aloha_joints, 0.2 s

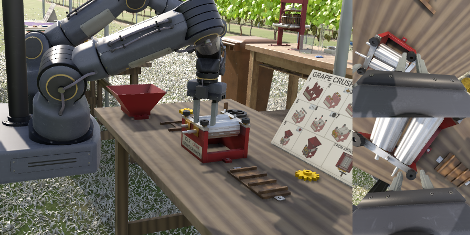R joints 13 60 49 89 -65 72 17, 508 -69 136, 0 1 -100, 65 -76 -1, 44. L joints -33 66 -51 59 27 71 117, 613 110 177, -1 1 -100, 86 51 0, 23. Torso joints 589. Base. Camera -107 -1262 519, 38 88 -27, 92 -39 4
[-0.584, 1.160, -0.893, 1.030, 0.470, 1.238, 2.034, 0.21, 0.227, 1.050, 0.849, 1.545, -1.126, 1.257, 0.302, 0.40, 0.589, 0.000, 0.000, 0.000]

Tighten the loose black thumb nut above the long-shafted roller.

[-0.530, 1.272, -0.907, 0.740, 0.511, 1.383, 2.306, 0.00, 0.227, 1.050, 0.849, 1.545, -1.125, 1.257, 0.302, 0.40, 0.589, 0.000, 0.000, 0.000]
